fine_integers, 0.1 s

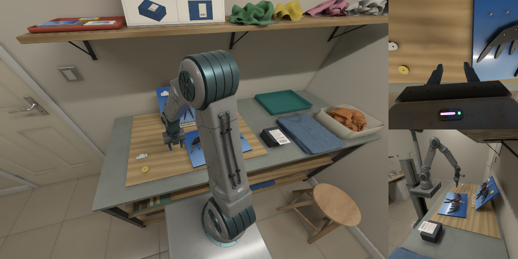R 447 123 931, -1 0 -100, 6 -100 0, 52. Base. Head -14 47. Camera 1 130 1543, 66 -17 -73, -25 -97 0
44684,12296,93068,31378,901,-98,5162,0,0,0,-2528,8214

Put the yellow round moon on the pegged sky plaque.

43131,18701,92355,31386,776,-97,5221,1,0,-3,-2515,8216
